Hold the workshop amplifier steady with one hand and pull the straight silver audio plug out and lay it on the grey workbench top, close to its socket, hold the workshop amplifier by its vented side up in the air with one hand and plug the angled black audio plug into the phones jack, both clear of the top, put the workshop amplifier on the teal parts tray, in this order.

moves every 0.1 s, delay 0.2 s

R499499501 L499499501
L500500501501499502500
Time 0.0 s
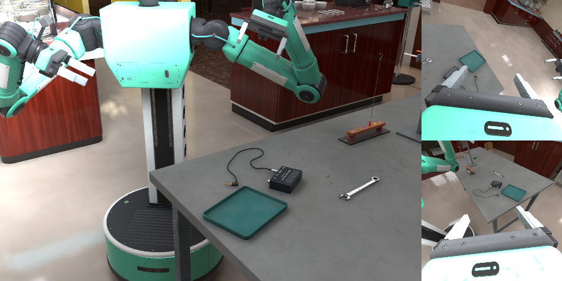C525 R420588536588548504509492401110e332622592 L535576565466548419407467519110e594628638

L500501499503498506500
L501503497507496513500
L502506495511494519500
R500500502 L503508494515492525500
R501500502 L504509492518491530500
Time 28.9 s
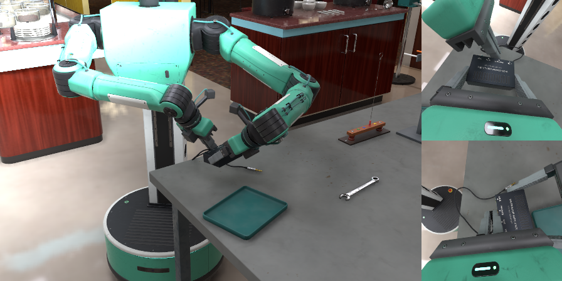C525 R504647548546582535569492428006e395598572 L510648537448566555571498570100e575616592

R501498500500499498500
R499498501500497499500
R496499503500496500500
R495499504501495500500
R495499504501495500500
R495499503501497501500
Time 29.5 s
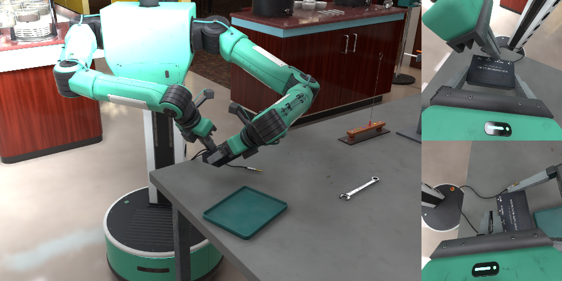C525 R502647548544581538573493432006e396598572 L508648537447565554571499571100e575617593

R496499503501498501500
hold
R498499502
hold
hold
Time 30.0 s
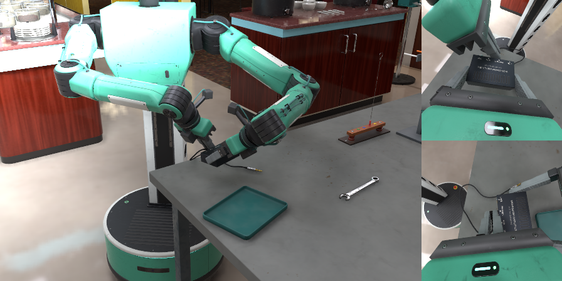C525 R502647548542581540575493434006e396598572 L508648537446564554570499571100e575617593

R498499502500500501510
R498499502500500501506
hold
hold
hold
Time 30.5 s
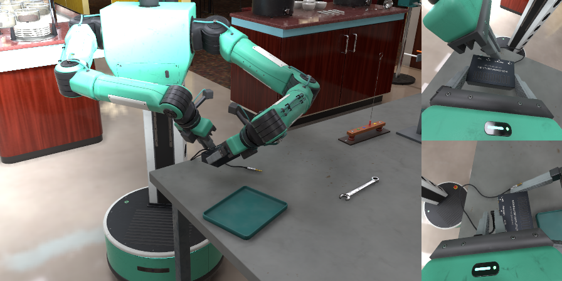C525 R501647549542582540575494434013e397598572 L508648537446565554570499571100e575617593

R498496502
R498492502
R498487502
R497483503
R495480504
R491480507e490488498
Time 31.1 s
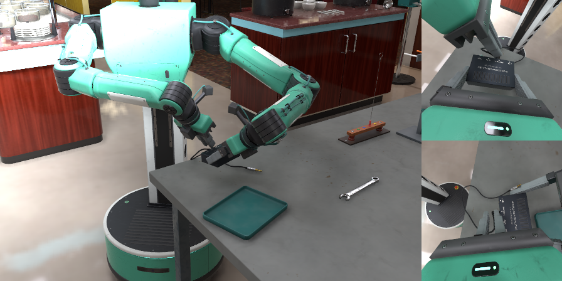C525 R501642549541582540575494434012e395596572 L508648537447565554571499571100e575617593

R481480512
R470479517 L500499498500499500500
R462479522 L502500490500495500500
R458479524 L505500481500491501500
R462483522 L508502469500487502500
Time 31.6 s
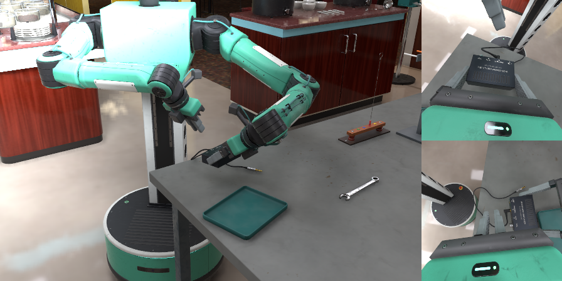C525 R489632556542582540575494434012e379590570 L509648535445565552568499573100e574617592

R470486518 L511503460500484503500
R482491511 L513504456501482503500
R492496506 L514504454501480502500
R497498503 L514504454500480502500
L513504455500481502500e481494481
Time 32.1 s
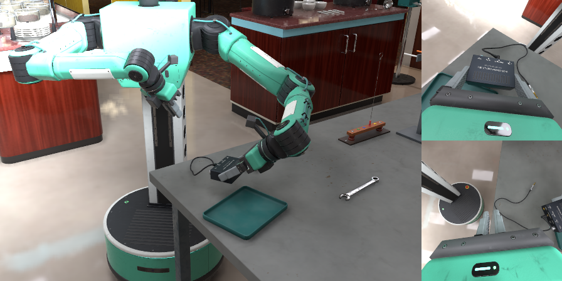C525 R476626563542582540575494434012e365587572 L515651513429561534543500590100e568617587

L512502459500483502500e479492480
L510501465500485502500e479493481
L507501477500490501500
L503500488500494500500
L501498496
